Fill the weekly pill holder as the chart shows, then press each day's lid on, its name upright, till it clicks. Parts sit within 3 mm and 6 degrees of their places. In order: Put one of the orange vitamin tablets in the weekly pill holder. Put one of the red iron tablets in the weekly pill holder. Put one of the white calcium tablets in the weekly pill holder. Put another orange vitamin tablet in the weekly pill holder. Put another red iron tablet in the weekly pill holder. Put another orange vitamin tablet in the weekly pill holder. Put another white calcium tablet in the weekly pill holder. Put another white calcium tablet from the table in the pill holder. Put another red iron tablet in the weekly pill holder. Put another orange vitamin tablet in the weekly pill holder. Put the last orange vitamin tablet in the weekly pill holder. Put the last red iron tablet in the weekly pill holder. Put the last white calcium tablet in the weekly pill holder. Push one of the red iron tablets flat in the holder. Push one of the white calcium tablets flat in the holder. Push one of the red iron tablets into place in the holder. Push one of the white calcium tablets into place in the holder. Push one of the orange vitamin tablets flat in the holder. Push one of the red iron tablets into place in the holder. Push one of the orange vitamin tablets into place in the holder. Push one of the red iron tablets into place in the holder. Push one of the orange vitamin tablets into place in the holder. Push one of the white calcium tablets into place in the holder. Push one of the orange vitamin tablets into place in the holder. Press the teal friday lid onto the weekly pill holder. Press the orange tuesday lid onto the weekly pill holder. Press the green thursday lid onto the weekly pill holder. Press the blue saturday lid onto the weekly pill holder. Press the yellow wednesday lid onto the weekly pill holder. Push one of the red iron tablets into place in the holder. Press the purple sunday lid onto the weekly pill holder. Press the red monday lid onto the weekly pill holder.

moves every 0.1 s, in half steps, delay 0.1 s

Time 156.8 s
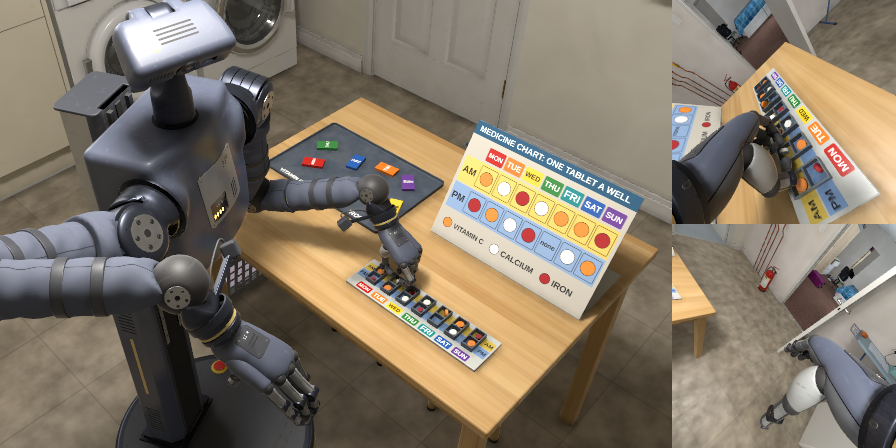C542 R479713402500600500594500467096t515488623i521606624m504606625r487607622l472604602e376662404 L536805543500600500435500576012t518472606i517434608m506457574r490460566l479461559e452779591

L495458515
L490458535
L486464548e492492527
L488480535
L496492513
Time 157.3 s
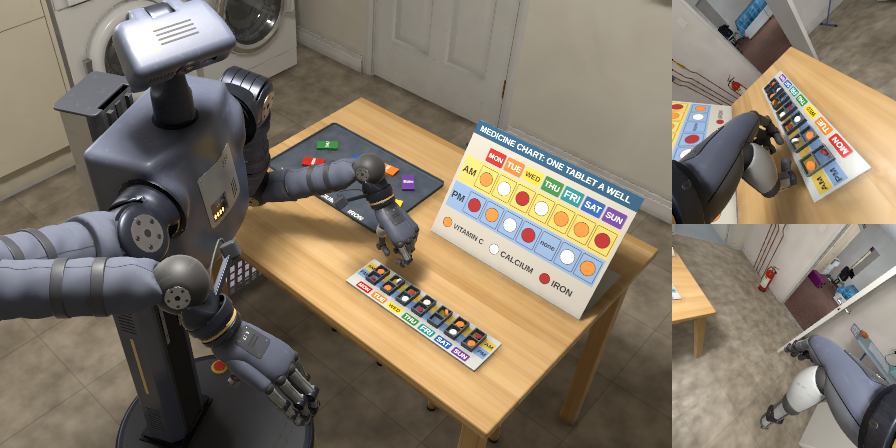C542 R479713402500600500594500467096t515488623i521606624m504606625r487607622l472604602e376662404 L534795551501600500435500576012t518472606i517434608m506457574r490460566l479461559e453778595

hold
hold
hold
hold
L510502516500510500500
L519502532500520502500
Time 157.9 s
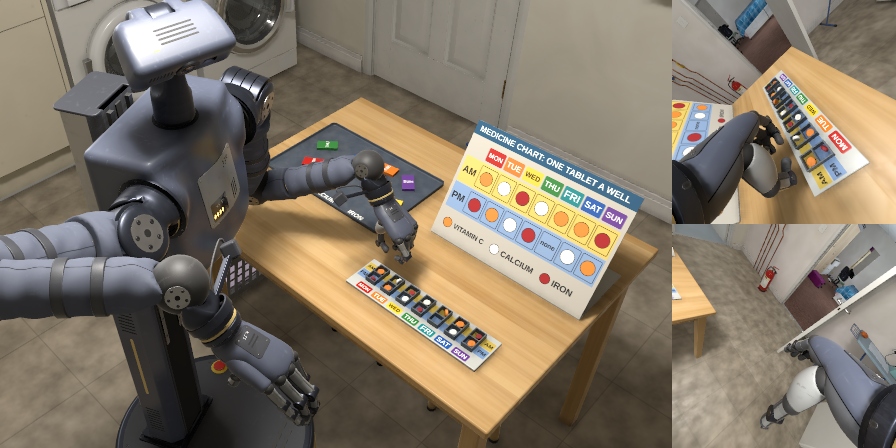C542 R479713402500600500594500467096t515488623i521606624m504606625r487607622l472604602e376662404 L534795551500600500435500576012t518472606i517434608m506457574r490460566l479461559e452778596

L528500541500528502500
L527500543500528500500
L516500527500518500500
L505498509
hold
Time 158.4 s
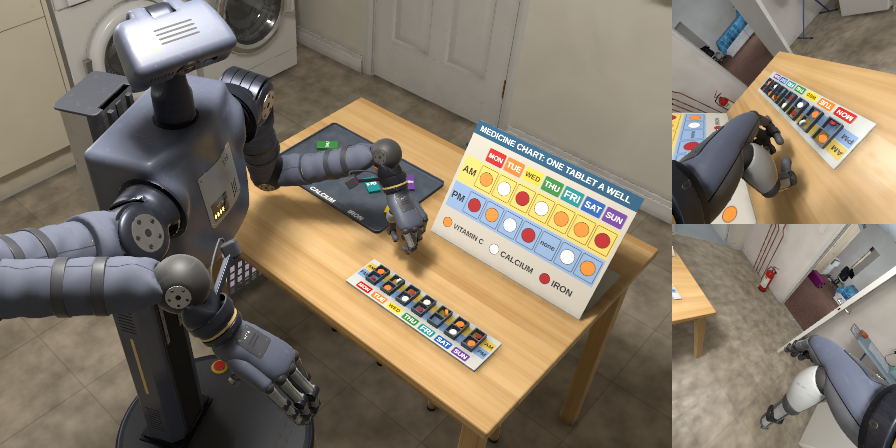C542 R479713402500600500594500467096t515488623i521606624m504606625r487607622l472604602e376662404 L540795560500600500452500588012t518472606i518434608m506457574r490460566l479461559e461774605

hold
hold
hold
Lt504498501i499497502m500500501
Lt525486503i498485509m500500514r500501504l500500502
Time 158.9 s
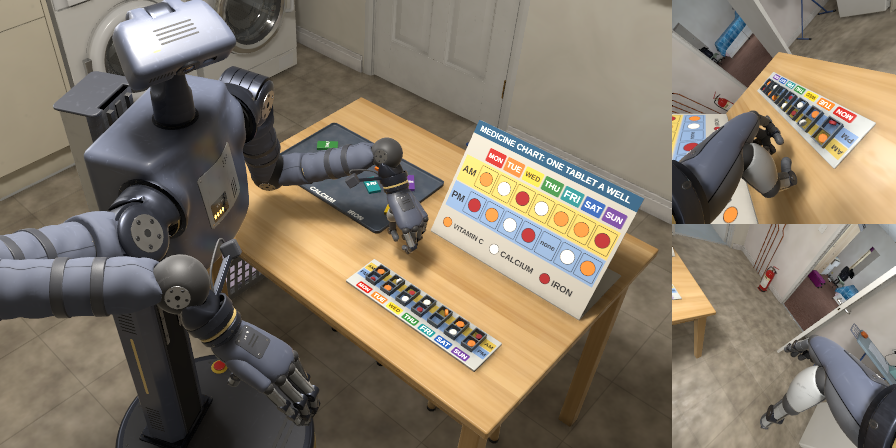C542 R479713402500600500594500467096t515488623i521606624m504606625r487607622l472604602e376662404 L540795560500600500452500588012t518472606i518434608m506457574r490460566l479461559e461774605

Lt542468496i501455508m498471546r498491534l500501513
Lt544451482i504435493m497418545r494450554l492479540
Lt523444469i509443482m499398516r493406534l483436537
Lt499453470i509467481m501422487r494404498l481422515
Lt490471479l486441491
